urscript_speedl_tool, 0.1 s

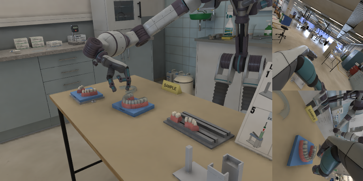R -94 336 992, 10 77 -63, 99 0 17, 25, tips 21 27 153, 22 89 155, 8 54 93. L 323 -14 636, -90 40 18, 22 5 98, 119, tips 21 13 152, 30 -130 154, 6 -130 154. Camera 449, -2 34 94, 100 6 0

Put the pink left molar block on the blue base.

speedl(in_tool([-0.174, 0.180, 0.147, -0.24, -0.02, -0.33]), a=5) # right
rq_move(202) # right
set_thumb([0.000, 0.000, 0.000]) # right
set_index([0.000, 0.000, 0.000]) # right
set_middle([0.000, 0.000, 0.000]) # right
speedl(in_tool([0.000, 0.000, -0.001, 0.00, 0.00, 0.00]), a=5) # left
rq_move(0) # left
set_thumb([0.000, 0.000, 0.000]) # left
set_index([0.000, 0.000, 0.000]) # left
set_middle([0.000, 0.000, 0.000]) # left
